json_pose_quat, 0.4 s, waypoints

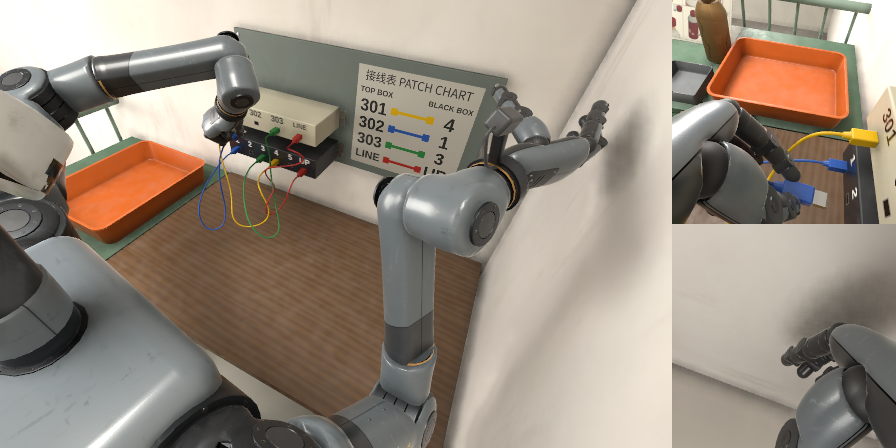R 565 -267 581, 89 37 26, 40 -91 -12, 96, tips 17 -13 122, 29 106 123, 6 107 125, -18 107 121. L 545 349 341, 59 17 -79, 56 -79 25, 1, tips 13 -34 123, 24 -57 125, 6 -45 63, -14 -43 56. Base. Camera 81 -277 733, 61 40 -68, 58 -81 5
{"right": {"position": [0.565, -0.267, 0.581], "rotation": [0.199, -0.604, -0.081, -0.768], "gripper": 0.096, "thumb": [0.017, -0.013, 0.122], "index": [0.029, 0.106, 0.123], "middle": [0.006, 0.107, 0.125], "ring": [-0.018, 0.107, 0.121]}, "left": {"position": [0.545, 0.349, 0.341], "rotation": [0.020, 0.888, 0.323, 0.327], "gripper": 0.001, "thumb": [0.013, -0.034, 0.123], "index": [0.024, -0.057, 0.125], "middle": [0.006, -0.045, 0.063], "ring": [-0.014, -0.043, 0.056]}, "base": [0.000, 0.000, 0.000]}

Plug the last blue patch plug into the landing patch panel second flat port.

{"right": {"position": [0.564, -0.267, 0.582], "rotation": [0.200, -0.603, -0.081, -0.768]}, "left": {"position": [0.555, 0.351, 0.342], "rotation": [0.021, 0.887, 0.323, 0.330], "thumb": [0.019, -0.043, 0.121], "index": [0.023, -0.046, 0.121], "ring": [-0.013, -0.043, 0.056]}, "base": [0.000, 0.000, -0.001]}
